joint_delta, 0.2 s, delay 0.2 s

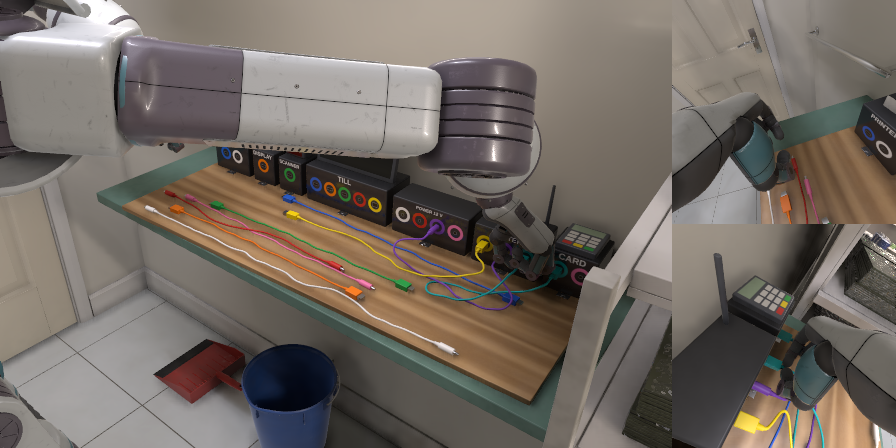R joints 93 52 -114 81 -119 71 -48, 741 -487 53, 13 16 -98, 5 -99 -16, 0, tips 24 48 132, 28 71 133, 9 54 87. L joints 109 50 -128 122 -123 96 -2, 558 330 148, 28 4 -96, 9 -100 -2, 11, tips 24 -36 133, 26 -81 135, 8 -54 93. Torso joints 557. Base. Camera -224 -839 730, 66 55 -51, 64 -77 0

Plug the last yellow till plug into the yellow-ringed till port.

R502505499506498500500512t500487502i499511501m500501506 L501500500500500500500499t500499499i500500500m500500500 B500500500
